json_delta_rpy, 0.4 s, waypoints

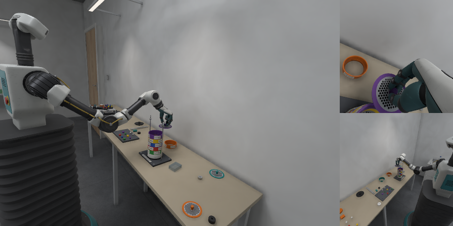R 608 -425 240, 0 -1 -100, 87 -49 0, 5, tips 15 35 124, 24 54 126, 6 56 125, -10 42 56, -22 41 51. Base. Camera -233 -1086 609, 77 58 -26, 61 -79 7

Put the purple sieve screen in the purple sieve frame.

{"arm": {"position": {"x": -48.5, "y": 17.7, "z": -1.5}, "rotation": {"roll": 0.0, "pitch": 0.0, "yaw": 10.5}, "grip": 0.00, "thumb": {"thumb_x": 1.9, "thumb_y": 10.5, "thumb_z": -3.0}, "index": {"index_x": -1.8, "index_y": -6.4, "index_z": -2.1}, "middle": {"middle_x": -0.4, "middle_y": -3.7, "middle_z": -1.7}, "ring": {"ring_x": -0.1, "ring_y": 0.6, "ring_z": -0.6}, "little": {"little_x": 0.5, "little_y": -0.4, "little_z": 0.2}}}
